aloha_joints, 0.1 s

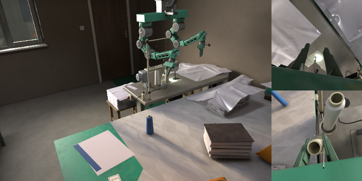R joints -11 -25 63 69 96 132 34, 445 -285 996, 9 -56 -83, -99 -17 0, 34. L joints 8 -52 89 81 73 -162 96, 346 287 1068, 0 0 -100, 52 -85 0, 44. Torso joints 394. Base. Camera 2035 -1434 1727, -81 41 -41, 47 88 -6
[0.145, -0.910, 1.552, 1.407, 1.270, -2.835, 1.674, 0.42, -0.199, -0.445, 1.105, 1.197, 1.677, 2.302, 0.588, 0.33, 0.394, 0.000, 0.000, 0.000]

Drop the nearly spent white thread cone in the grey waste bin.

[0.145, -0.909, 1.552, 1.407, 1.270, -2.835, 1.674, 0.42, -0.199, -0.449, 1.132, 1.195, 1.655, 2.331, 0.556, 0.28, 0.394, 0.000, 0.000, 0.000]
